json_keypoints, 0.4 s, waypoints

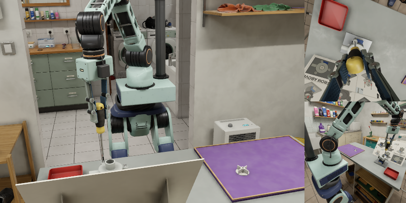R 547 -226 280, 0 0 -100, -57 82 1, 31. Base. Camera 1452 -252 636, -92 20 -34, 22 97 -2
{"arm": {"points": [547.2, -226.7, 399.7, 560.9, -247.1, 279.6, 532.2, -205.5, 279.9]}, "base": [0.0, 0.0, 0.000]}

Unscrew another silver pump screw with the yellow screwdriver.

{"arm": {"points": [545.9, -226.4, 394.3, 551.2, -235.1, 274.3, 541.1, -217.9, 274.3]}, "base": [-0.1, 0.0, 0.000]}
